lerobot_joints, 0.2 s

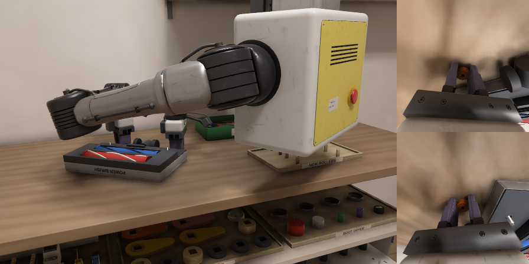R joints 85 15 -100 111 81 -81 -118, 395 23 14, 0 0 -100, -58 81 0, 23. L joints 75 24 -82 83 76 -90 135, 583 96 14, 0 -1 -100, -97 23 0, 23. Torso joints 242. Base. Camera -334 731 352, 64 -72 -27, -75 -66 -3
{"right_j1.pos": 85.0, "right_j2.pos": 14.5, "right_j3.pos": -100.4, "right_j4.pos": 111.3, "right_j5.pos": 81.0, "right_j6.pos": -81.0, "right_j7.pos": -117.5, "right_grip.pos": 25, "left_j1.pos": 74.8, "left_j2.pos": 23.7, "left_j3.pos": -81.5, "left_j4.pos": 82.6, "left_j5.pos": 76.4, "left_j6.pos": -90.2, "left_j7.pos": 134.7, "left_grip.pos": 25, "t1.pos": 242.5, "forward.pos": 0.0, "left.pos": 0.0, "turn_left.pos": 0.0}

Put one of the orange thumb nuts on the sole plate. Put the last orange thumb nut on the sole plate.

{"right_j1.pos": 85.8, "right_j2.pos": 14.6, "right_j3.pos": -99.7, "right_j4.pos": 111.6, "right_j5.pos": 82.0, "right_j6.pos": -81.6, "right_j7.pos": -117.5, "right_grip.pos": 0, "left_j1.pos": 76.3, "left_j2.pos": 23.8, "left_j3.pos": -82.1, "left_j4.pos": 82.9, "left_j5.pos": 77.7, "left_j6.pos": -90.4, "left_j7.pos": 135.0, "left_grip.pos": 0, "t1.pos": 243.1, "forward.pos": 0.1, "left.pos": 0.1, "turn_left.pos": 0.0}
